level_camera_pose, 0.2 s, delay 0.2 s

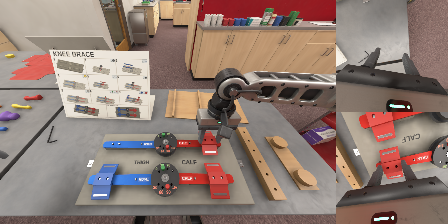R 146 355 199, 1 99 -14, -100 1 0, 51. L -440 281 82, 0 100 0, -42 0 -91, 62. Base. Head 0 47. Camera 430, 0 73 68, 100 0 0
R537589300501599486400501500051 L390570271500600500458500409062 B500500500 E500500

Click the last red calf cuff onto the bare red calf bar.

R536590300501599486400501500041 L390570270
